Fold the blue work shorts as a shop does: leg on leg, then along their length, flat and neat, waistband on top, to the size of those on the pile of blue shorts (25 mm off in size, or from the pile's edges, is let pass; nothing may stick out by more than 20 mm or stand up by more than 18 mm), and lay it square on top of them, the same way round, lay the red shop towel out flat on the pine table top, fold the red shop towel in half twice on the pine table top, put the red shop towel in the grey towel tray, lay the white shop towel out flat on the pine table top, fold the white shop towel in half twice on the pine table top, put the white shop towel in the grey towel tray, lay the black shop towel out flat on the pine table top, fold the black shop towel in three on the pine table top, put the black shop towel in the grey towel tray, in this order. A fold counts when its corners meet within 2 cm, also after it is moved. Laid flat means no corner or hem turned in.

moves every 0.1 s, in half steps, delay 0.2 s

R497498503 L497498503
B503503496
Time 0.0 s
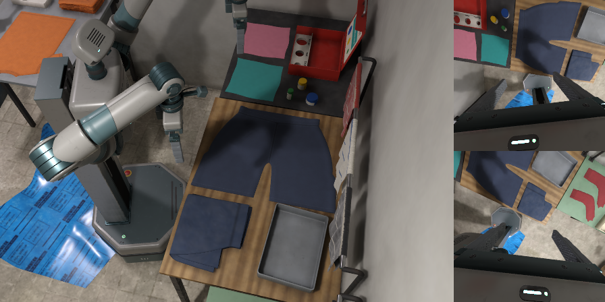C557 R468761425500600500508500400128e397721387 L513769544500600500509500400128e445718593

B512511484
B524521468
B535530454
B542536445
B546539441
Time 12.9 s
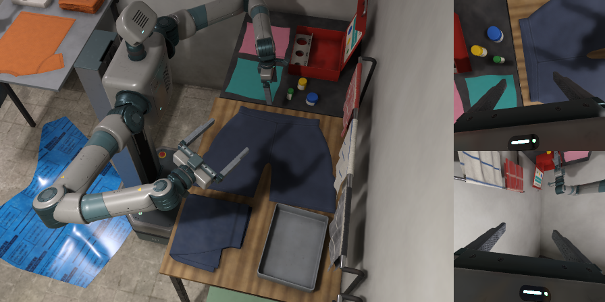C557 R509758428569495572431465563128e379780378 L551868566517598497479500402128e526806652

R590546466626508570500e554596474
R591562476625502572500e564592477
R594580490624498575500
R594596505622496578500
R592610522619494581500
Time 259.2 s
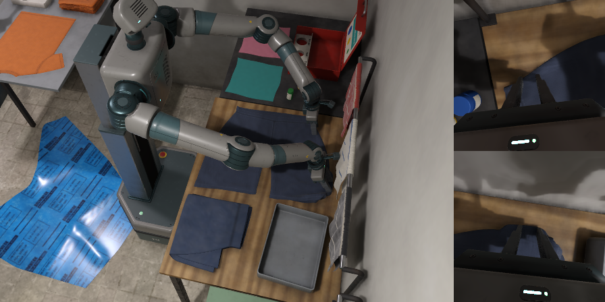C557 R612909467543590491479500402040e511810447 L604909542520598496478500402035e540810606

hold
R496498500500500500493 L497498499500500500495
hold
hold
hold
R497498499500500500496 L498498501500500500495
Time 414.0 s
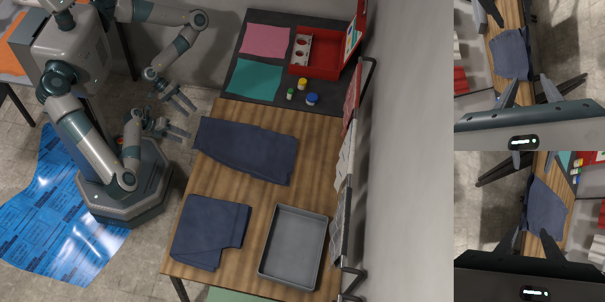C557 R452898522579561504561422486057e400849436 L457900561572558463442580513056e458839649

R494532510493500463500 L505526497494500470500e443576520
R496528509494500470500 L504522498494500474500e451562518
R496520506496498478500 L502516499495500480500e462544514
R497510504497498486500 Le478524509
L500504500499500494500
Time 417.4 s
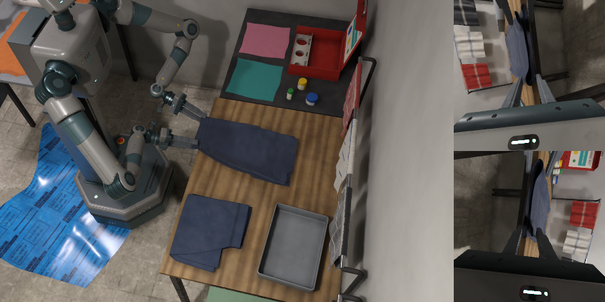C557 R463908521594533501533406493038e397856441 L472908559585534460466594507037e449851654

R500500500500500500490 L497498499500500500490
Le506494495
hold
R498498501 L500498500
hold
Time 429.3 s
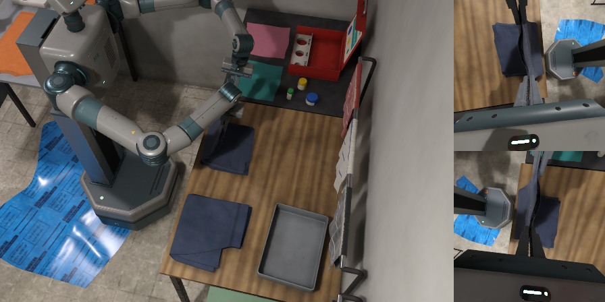C557 R498857514489597523597515482005e440799443 L505857552481597482403484518004e482790641

R460498509 L459498507 B515501500
R458498510 L457498508 B516500500
R458498510 L458498510e498496514 B517500500
R458498505 L458498510e495494516 B517500500
R456496506 L455496509 B517500500
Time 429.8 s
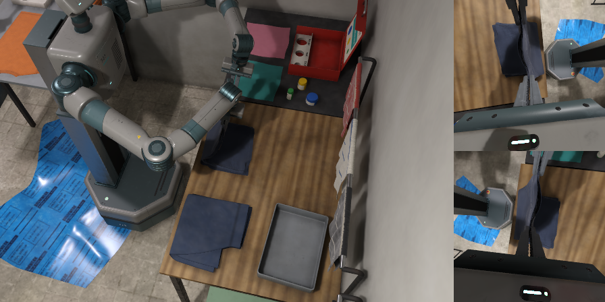C557 R498857514489597523597515482005e445800438 L505857552481597482403485518004e489791644

R453498510 L453498510 B518500501
R452496511 L453496510 B518500501
R454498512 L455498509 B518500500
R454498512e493496490 L455498509 B518500500
R453498510 L453498508 B518500500
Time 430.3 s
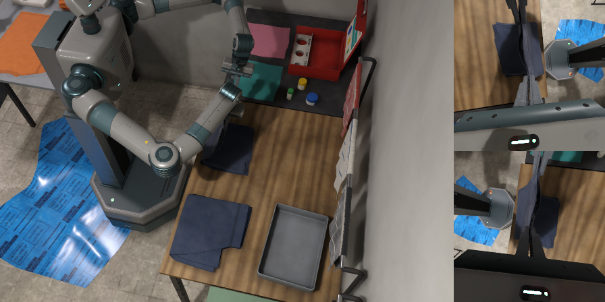C557 R498857514489597523597515482005e452800432 L505857552481597482403485518004e497790646

R453498510 L453498510 B518500500
R453498508 L454498512 B518500500
R453496508 L453496510 B518501500
R455498509 L455498509e496492511 B518500500
R456498511 L455498509e497496508 B517500500
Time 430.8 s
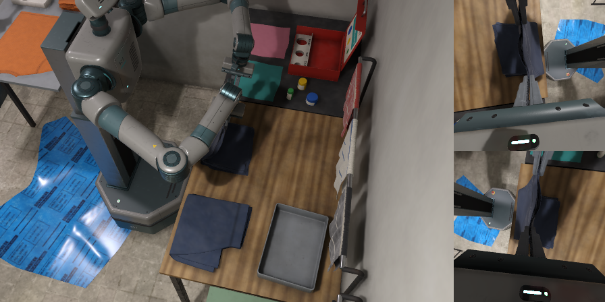C557 R498857514489597523597515482005e459800428 L505857552481597482403485518004e505790648

R458498510 L458498510e496496511 B517500500
R457498508 L455498509 B516500500
R457498508 L458498510 B516500500
R459498507 L460498509 B515500500
R462498508 L462498508 B515500500
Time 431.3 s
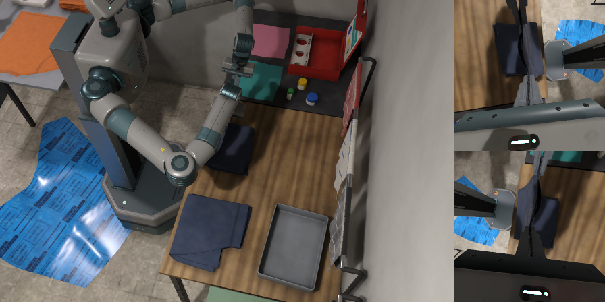C557 R498857514489597523597515482005e465800424 L505857552481597482403485518004e512789649

R464498509 L463498507 B514500500
R463498507 L465498506 B513500500
R465498506 L468498507 B512501500
R467498505 L468498507 B512500500
R470498506 L470498508 B511500500
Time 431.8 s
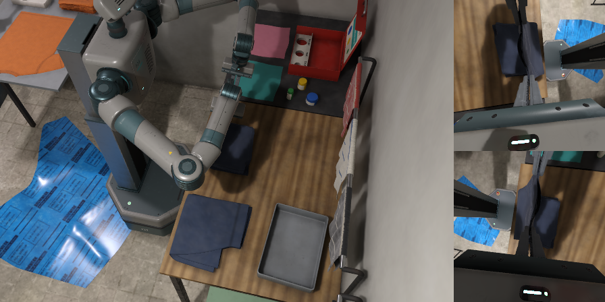C557 R498857514489597523597515482005e471800421 L505857552481597482403484518004e519789649

R474498506 L472498507 B510500500
R476498505 L475498504 B509500500
R479498506 L478498504 B508500500
R479498504 L479498504 B507500500
R481498503 L482498504 B506500500
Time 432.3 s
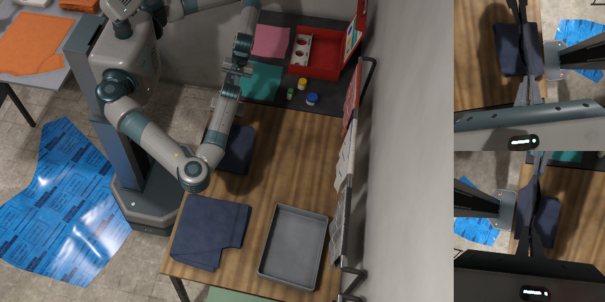C557 R498857514489597523597515482005e475801420 L505857552481597482403484518004e523789648

R484498504 L484498504 B505500500
R488498504 L487498502 B503500500
R492498502 B502500500
L494498501
hold
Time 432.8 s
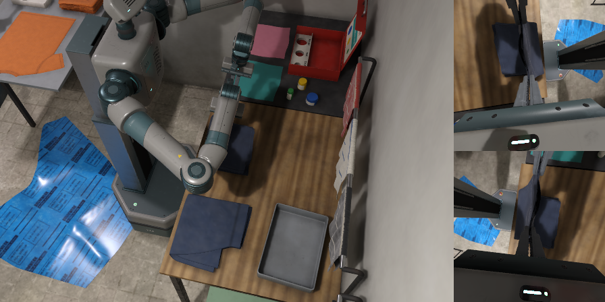C557 R497857514489597523597515482005e477801419 L504857552481597482403484518004e525789648

hold
R496498502
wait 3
R506506499501500502500 L506506499501500502500
R514514497500500504500 L514514497
R526526494501500506500 L524524495501500506500
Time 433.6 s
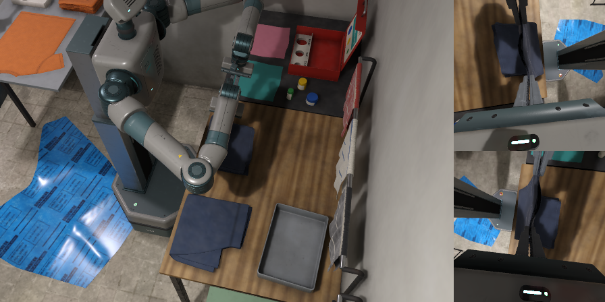C557 R497857514489597523597515482005e477801419 L504857552481597482403484518004e525789648

R534532492501500506500 L532532493501500506500
R539536489502500508500 L538538492502498508500
R540538491502500508500 L538540492502498508500
R540540491502498508500 L538540492502498508500
R540540491501498506500 L538540492502500508500
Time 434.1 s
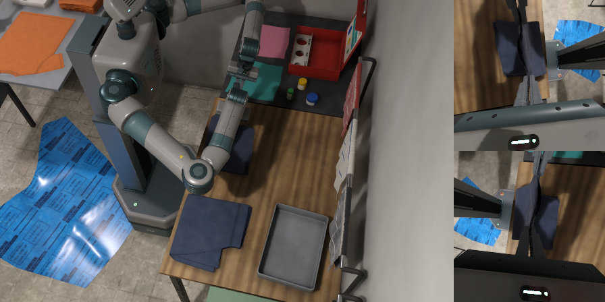C557 R503863513484596524596520482005e478805420 L510863551477596483404480518004e526794647

R540540491501500506500 L540538491501500506500
R540542491502500508500 L538540492501500506500
R540540491502500508500 L538540492502498508500
R538540492500500509500 L538540492502498508500
R538540492500500509500 L538540492502498508500
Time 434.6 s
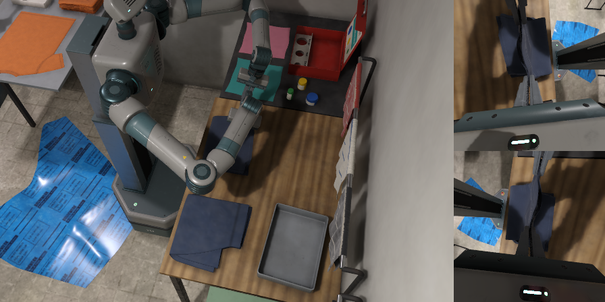C557 R512871511478594525595526483005e480811424 L519871549471594484405474517004e527801643

R538542492500500509500 L538540492502500508500
R538542492502498508500 L538542492502500508500e506524468
R538542492502498508500 L538542492502498508500e505526466
R538542490502500508500 L537542493502498508500e505524466
R538540492502500508500 L537542493502498508500
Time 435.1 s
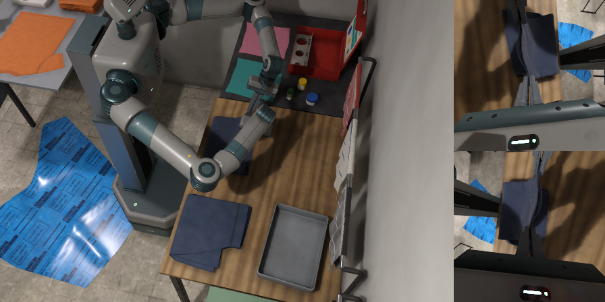C557 R521880509472592526593533484005e483816429 L527880547465592485407467516004e528806637

R537542493500500509500 L535542494500500509500
R537542493500498509500 L536542491501500511500
R536544491501500511500 L534544492501498511500
R534542492503500510500 L532542493503498510500
R528536493503500510500 L527536496502498508500
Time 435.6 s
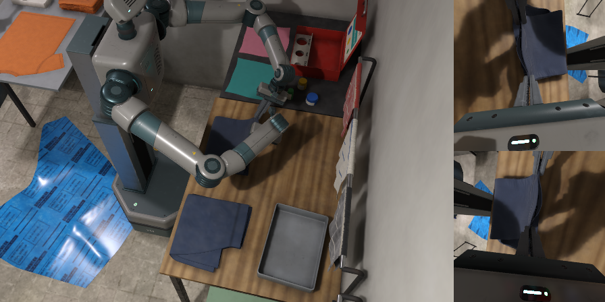C557 R530890508464589527590540485005e487820437 L536890545457589486410459515004e529812630

R519526497502500508500e520508539 L520526495502500508500
R510514497 L510514497
hold
hold
hold
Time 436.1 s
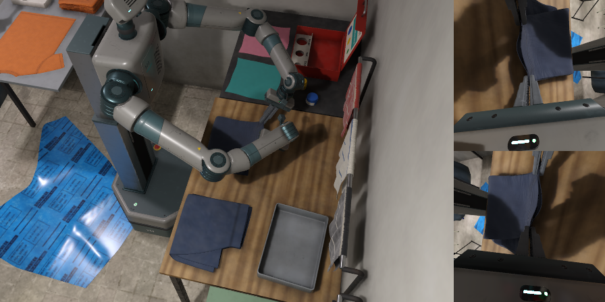C557 R534896507459587528588546486005e490822443 L540896544453587486412455515004e529816624

hold
hold
R502506499499500503500 L502504499501500502500
R504512500500500504500 L504512500502500504500
R508522498501500506500 L508520498501500506500
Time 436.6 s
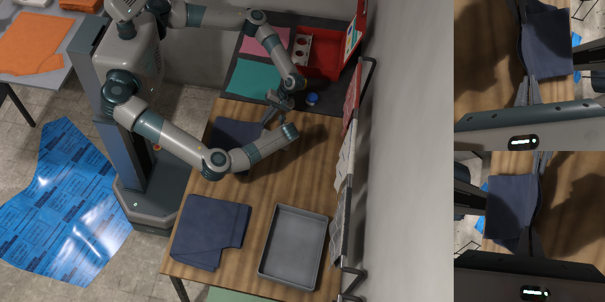C557 R534896507460587528588546485005e490822443 L540896544453587487412455515004e529816624

R513526498502500508500 L512526496502500508500
R513530496502500508500 L513530496502500508500
R514530497500500509500 L513532496502500508500
R510526497499500507500 L510526497502500508500
R508518498 L508518498
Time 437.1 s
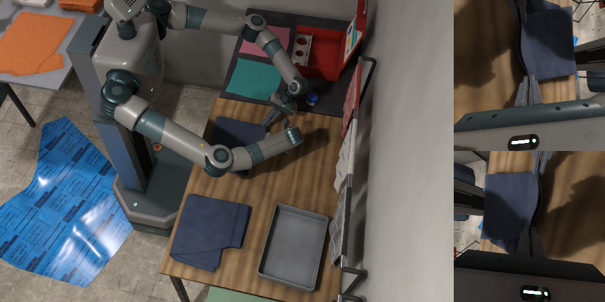C557 R537902506454584529585551486005e492826450 L543902544448584488415450514004e528821617

R504510498 L504510500
hold
R497500499501498502500
hold
hold
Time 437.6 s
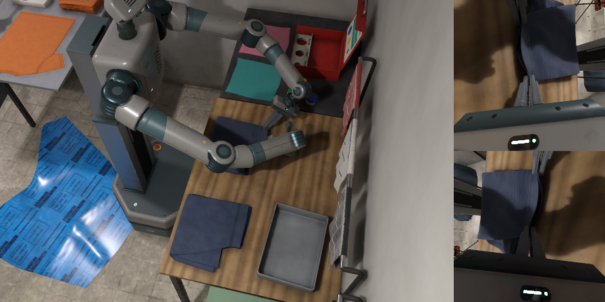C557 R538905506452583529584553486005e494827454 L545905544446583488416448514004e528823614

hold
L497498499501500502500
hold
hold
hold
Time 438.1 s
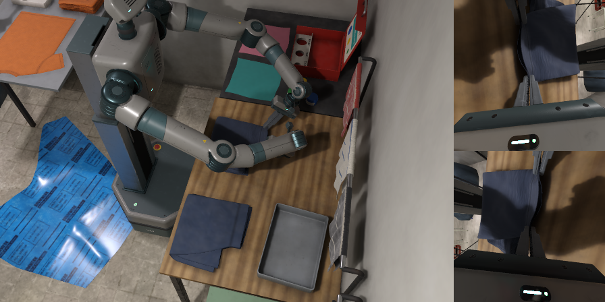C557 R538905506452583529584553487005e494827455 L545905543446583488416447514004e528823613

R498496501500500500510 L498496501500500500510
R500496500500500500513 L500496500500500500514
R500494500 L500494500
R500496500
R500496500 L500496500
